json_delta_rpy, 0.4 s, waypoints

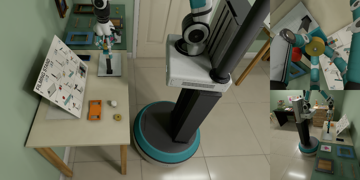R 498 -18 1043, 1 -2 -100, 99 16 0, 30, tips 0 -22 146, 89 -29 146, 14 19 146, -14 19 146, -91 -30 145. Base. Camera 281 753 1647, 3 -62 -78, -99 -11 5

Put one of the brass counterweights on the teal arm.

{"arm": {"position": {"x": -0.3, "y": 0.6, "z": -9.6}, "grip": 0.10, "thumb": {"thumb_x": 0.0, "thumb_y": 19.1, "thumb_z": -10.9}, "index": {"index_x": -0.1, "index_y": 0.0, "index_z": 0.1}, "middle": {"middle_x": -10.7, "middle_y": -14.2, "middle_z": -8.9}, "ring": {"ring_x": 11.0, "ring_y": -15.6, "ring_z": -9.7}, "little": {"little_x": -0.1, "little_y": 0.3, "little_z": 0.0}}}
